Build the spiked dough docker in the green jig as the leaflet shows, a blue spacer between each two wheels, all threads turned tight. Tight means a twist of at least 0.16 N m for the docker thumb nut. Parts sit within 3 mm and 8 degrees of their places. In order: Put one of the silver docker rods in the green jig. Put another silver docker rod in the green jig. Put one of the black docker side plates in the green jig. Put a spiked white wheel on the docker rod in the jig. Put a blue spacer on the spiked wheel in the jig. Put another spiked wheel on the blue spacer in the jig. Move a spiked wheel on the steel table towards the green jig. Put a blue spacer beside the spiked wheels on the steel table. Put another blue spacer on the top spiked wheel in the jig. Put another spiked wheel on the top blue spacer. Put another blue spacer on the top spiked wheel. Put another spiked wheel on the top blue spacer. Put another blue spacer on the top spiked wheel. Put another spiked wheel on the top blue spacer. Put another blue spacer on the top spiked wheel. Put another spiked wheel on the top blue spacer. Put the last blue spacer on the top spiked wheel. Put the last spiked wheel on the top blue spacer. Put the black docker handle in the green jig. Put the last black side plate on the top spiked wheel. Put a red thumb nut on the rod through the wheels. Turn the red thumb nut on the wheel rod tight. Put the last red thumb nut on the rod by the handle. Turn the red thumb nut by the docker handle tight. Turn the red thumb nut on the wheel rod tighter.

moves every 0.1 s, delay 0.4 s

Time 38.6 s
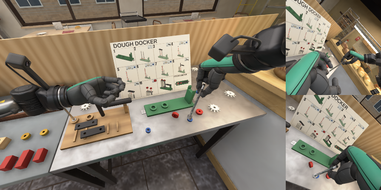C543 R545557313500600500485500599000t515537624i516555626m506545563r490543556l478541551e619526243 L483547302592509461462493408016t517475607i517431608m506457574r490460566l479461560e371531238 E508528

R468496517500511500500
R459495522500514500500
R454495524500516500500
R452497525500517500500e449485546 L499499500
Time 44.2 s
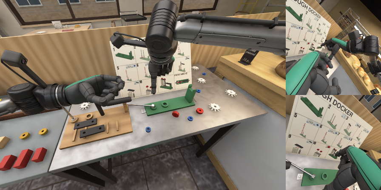C544 R510559333501600501521499598067t515491624i515602625m506544574r490540566l478539560e584518277 L482546301592508461462493408016t517475607i517431608m506457574r490460566l479461560e371529236 E508528

R474541503499502497500t501509485i501489482 L461482487e517459468
R474544504499502497500t501510490i501490484 L471486491e515469479
R478544503499502498500t501511496i501491492 L482491494e509483489
R486536502500502499500t500507499i501490498 L491495498e504493496
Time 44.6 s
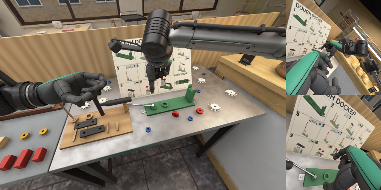C544 R507565334503600501522499597043t515508619i515589625m506544574r490540566l478539560e579521281 L467539296592509462462492408016t517475607i517431608m506457574r490460566l479461560e374513219 E508528

R494529501i500495500
R499517500i501495500
R500505500i500497500
Rt501501500
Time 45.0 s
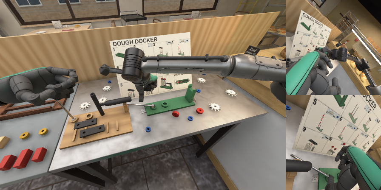C544 R497584335507600498525500597022t517522607i516574608m506544574r490540566l478539560e568528284 L456534292592509462462493408016t517475607i517431608m506457574r490460566l479461560e378504212 E508528

Rt501503500 L500500499
R500501500t500501499i500497499m500500499
R500510500500499500500t500501500i500499500m499500500
R500519500t500502499i500497499m500500499r500500499l501500499
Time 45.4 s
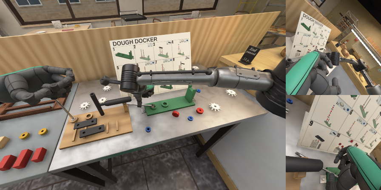C544 R496589335507600499526500597017t516524607i517568608m506544574r490540566l478539560e567530285 L456534292592509461462493408016t517475607i517431608m506457574r490460566l479461560e378504212 E508528

R500521500t500501500i500501500m500500501r500501500l501500500
R500518500t500501500e498506500
R500510500m500500501r500500501
R500503500
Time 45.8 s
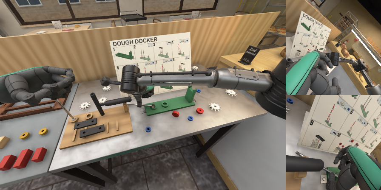C544 R496592335507600499525500597014t517526606i517566607m506544574r490540566l478539560e567533285 L456534292592509461462493408016t517475607i517431608m506457574r490460566l479461560e378504212 E508528

hold
hold
Rt500503500i500498500
Rt500505500i500495500
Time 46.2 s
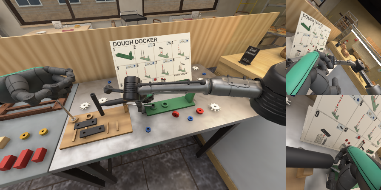C544 R496599335507600499525500597013t517527606i517567607m506544575r490540566l479539560e566535285 L456534292592509461462493408016t517475607i517431608m506457574r490460566l479461560e378504213 E508528

hold
Ri501495500
Ri501495500
Rt501501500i501495500
Rt500502500i500495500
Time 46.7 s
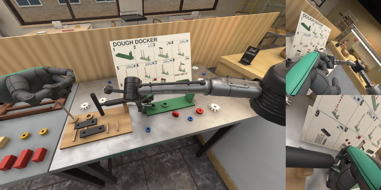C544 R496599335507600499525500597008t517531606i518564608m506543574r490540567l479539560e567535285 L456534292592509461462493408016t517475607i517431608m506457574r490460566l479461560e378504213 E508528

Rt500503500i500495500
Rt500504500i500495500
Ri500497500
R500500499t500503500i500500499
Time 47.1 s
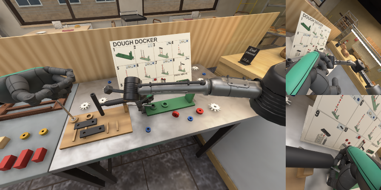C544 R496599335507600499525500597003t517533606i519558608m506543574r490540567l479539560e567535285 L456534292592509461462493408016t517475607i517431608m506457574r490460566l479461560e378504213 E508528

Rt500499500i500498499
Rt500501498i501495497m500500499r500500498l500500499
Rt501503497i502493496m500500497r500500497l500500497
Rt501505497i502493496m500500497r500500497
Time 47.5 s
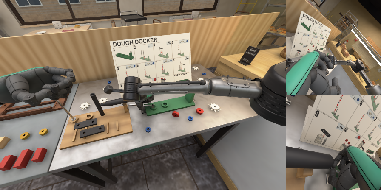C544 R496599335507600499525499597000t517536607i519555609m506543574r490540567l479539560e567535285 L456534292592509461462492408016t517475607i517431608m506457574r490460566l479461560e378504213 E508528

Rm500500497r500500497l501500497
Ri500493497m500500497r500500497
Rm500500497r500500497l500500498
Rm500500497r500500497l500500498
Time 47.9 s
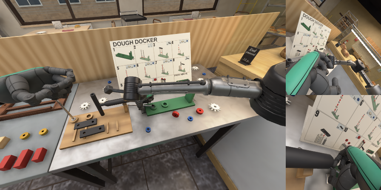C544 R496599335507600499525500597000t518536606i520555608m506544572r490540564l479539558e567535285 L456534292592509461462492408016t517475607i517431608m506457574r490460566l479461560e378504212 E508528

R500498499m500500497r500500497l500500498
R500491499
R500482500m500500497r500501498l500501498
R499473503
